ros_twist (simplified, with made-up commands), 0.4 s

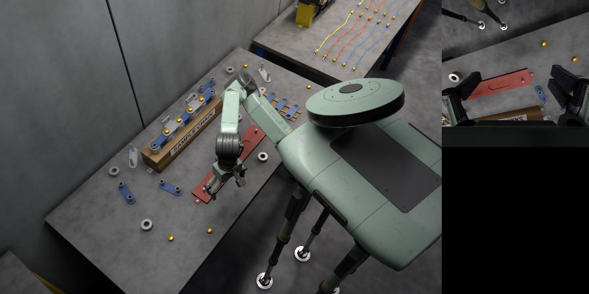R 296 298 184, 0 0 -100, 0 100 0, 120. Base. Camera -181 659 1259, 47 -33 -81, -58 -82 0

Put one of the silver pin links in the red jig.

twist: {linear: {x: 0.022, y: 0.010, z: 0.023}, angular: {x: 0.00, y: 0.00, z: -0.11}}
gripper: {position: 0.105}
cmd_vel: {linear: {x: 0.000, y: 0.000}, angular: {z: 0.000}}
